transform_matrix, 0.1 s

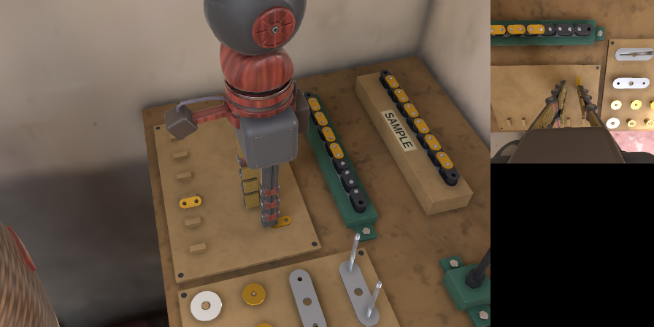R 463 -134 794, 0 0 -100, -40 -92 0, 23. Base. Camera 249 -407 1281, 37 53 -76, 78 -62 -6
matrix: 0.916 -0.401 0.004 0.463 -0.401 -0.916 -0.005 -0.134 0.005 0.003 -1.000 0.794; gripper: 0.023
base: 0.000 0.000 0.000

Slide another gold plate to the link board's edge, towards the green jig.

matrix: 0.916 -0.402 0.003 0.465 -0.402 -0.916 -0.002 -0.136 0.003 0.001 -1.000 0.786
